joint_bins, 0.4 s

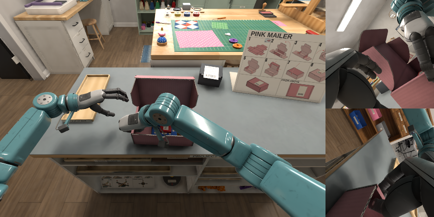R joints 52 6 -59 95 42 -65 -30, 467 111 862, 36 7 -93, -1 100 7, 4, tips 15 36 123, 18 55 125, 5 55 125. L joints 36 36 -21 80 119 -62 -78, 545 174 911, 23 -67 -71, -23 67 -70, 79, tips 15 0 124, 21 -94 125, 4 -93 125. Torso joints 277. Base. Head 0 48. Camera 158 0 1330, 67 0 -74, 0 -100 0

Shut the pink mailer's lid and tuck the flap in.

128 128 128 128 128 128 128 25 127 113 133 128 140 132 128 134 130 128 128 128 128 128 128 128 208 128 128 128 128 128 128 128 128 128 128 128 128 128 128 128
